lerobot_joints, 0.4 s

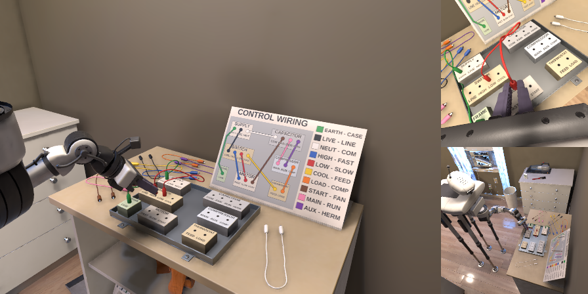R joints -106 57 91 137 -65 -68 -1, 650 111 126, 64 -31 -71, -43 -90 0, 12. Torso joints 673. Base. Camera 126 -439 560, 78 49 -39, 53 -85 1
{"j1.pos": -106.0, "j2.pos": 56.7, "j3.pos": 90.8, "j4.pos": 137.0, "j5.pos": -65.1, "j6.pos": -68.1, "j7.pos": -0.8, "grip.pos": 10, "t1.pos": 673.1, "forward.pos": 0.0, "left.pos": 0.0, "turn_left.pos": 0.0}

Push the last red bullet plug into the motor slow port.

{"j1.pos": -109.1, "j2.pos": 54.7, "j3.pos": 97.1, "j4.pos": 136.1, "j5.pos": -61.1, "j6.pos": -65.6, "j7.pos": 1.8, "grip.pos": 0, "t1.pos": 673.7, "forward.pos": 0.0, "left.pos": 0.0, "turn_left.pos": 0.0}
